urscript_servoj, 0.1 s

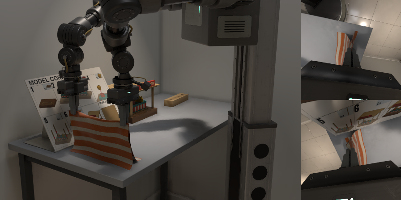R joints 83 -4 -114 56 -66 7 21, 581 -37 154, -1 0 -100, -74 -68 0, 2. L joints 86 18 -120 113 -62 -15 -45, 410 146 155, 0 0 -100, 73 68 0, 2. Torso joints 905. Base. Camera 522 1332 519, -16 -96 -23, -99 17 0
servoj([1.4413, -0.0743, -1.9929, 0.9773, -1.1557, 0.1211, 0.3599]) # right
rq_move(250) # right
servoj([1.5062, 0.3121, -2.0956, 1.9725, -1.0815, -0.2615, -0.7847]) # left
rq_move(251) # left
set_torso([0.905])
set_base([0.000, 0.000, 0.0000])

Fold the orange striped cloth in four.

servoj([1.5063, -0.1449, -1.9876, 0.8775, -1.2112, 0.2077, 0.3296]) # right
rq_move(243) # right
servoj([1.6049, 0.3792, -2.0703, 2.0184, -1.1116, -0.1739, -0.8054]) # left
rq_move(255) # left
set_torso([0.907])
set_base([0.000, 0.000, 0.0006])
